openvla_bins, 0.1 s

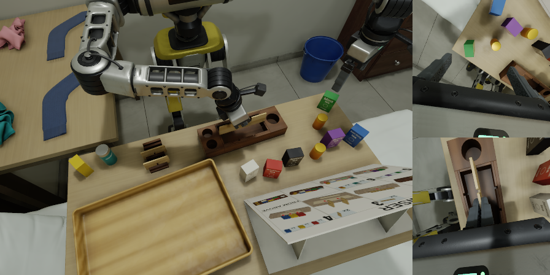R 114 -50 731, 40 37 84, 31 80 -51, 3. L 402 -172 657, 5 51 86, -76 58 -30, 110. Base. Camera 1471, -5 -51 -86

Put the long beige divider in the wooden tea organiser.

129 129 129 128 128 128 0 128 128 128 128 128 128 255 128 128 128
